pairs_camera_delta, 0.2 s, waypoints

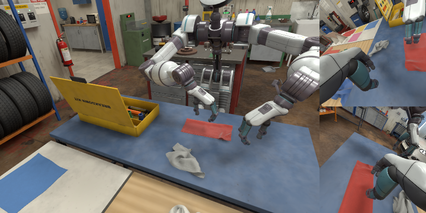R 237 43 997, 9 81 57, 79 29 -54, 60, tips 21 18 153, 30 98 155, 6 98 155. L 381 124 767, 10 82 56, 97 -20 12, 40, tips 21 -28 153, 30 -88 155, 6 -88 154. Base. Camera 668, -7 -86 -51

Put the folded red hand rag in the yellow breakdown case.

R: position x=+14 y=-5 z=+0 rotation rx=-3.0 ry=-6.5 rz=-3.8 grip=+1 thumb thumb_x=+0 thumb_y=+0 thumb_z=+0 middle middle_x=+0 middle_y=+0 middle_z=+0 | L: position x=+5 y=+1 z=-17 rotation rx=-1.8 ry=+3.7 rz=+4.2 grip=+1 thumb thumb_x=+0 thumb_y=+0 thumb_z=+0 index index_x=+0 index_y=+0 index_z=+0 middle middle_x=+0 middle_y=+1 middle_z=+0 | base forward=+0 left=+0 turn_left=+0.0
